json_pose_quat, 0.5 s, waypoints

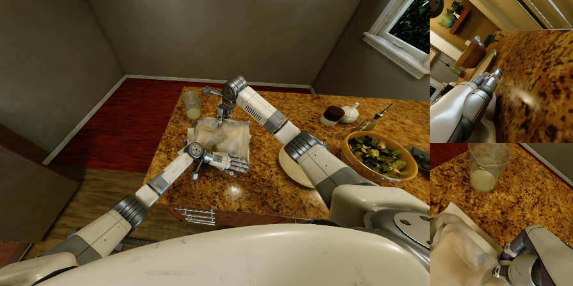R 623 -115 1083, -32 19 -93, 94 -8 -34, 0, tips 14 42 126, 19 54 127, 3 49 126, -13 47 122, -28 49 109. L 444 -130 921, 6 -36 -93, 36 88 -32, 30, tips 56 -104 74, 27 -144 97, 4 -154 102, -18 -145 97, -40 -123 85. Base. Head -9 53. Camera 123 -12 1598, 59 -9 -80, -16 -99 0
{"right": {"position": [0.623, -0.115, 1.083], "rotation": [0.182, -0.734, -0.652, 0.059], "gripper": 0.000, "thumb": [0.014, 0.042, 0.126], "index": [0.019, 0.054, 0.127], "middle": [0.003, 0.049, 0.126], "ring": [-0.013, 0.047, 0.122], "little": [-0.028, 0.049, 0.109]}, "left": {"position": [0.444, -0.130, 0.921], "rotation": [0.062, 0.175, 0.966, -0.177], "gripper": 0.030, "thumb": [0.056, -0.104, 0.074], "index": [0.027, -0.144, 0.097], "middle": [0.004, -0.154, 0.102], "ring": [-0.018, -0.145, 0.097], "little": [-0.040, -0.123, 0.085]}, "base": [0.000, 0.000, 0.000], "head": [-0.159, 0.926]}

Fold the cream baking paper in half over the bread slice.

{"right": {"thumb": [0.017, 0.064, 0.118], "index": [0.019, 0.038, 0.120], "middle": [0.004, 0.042, 0.123]}, "left": {"position": [0.444, -0.131, 0.916], "rotation": [0.058, 0.174, 0.967, -0.177], "gripper": 0.029, "middle": [0.005, -0.153, 0.102], "ring": [-0.018, -0.146, 0.097]}, "head": [-0.161, 0.926]}
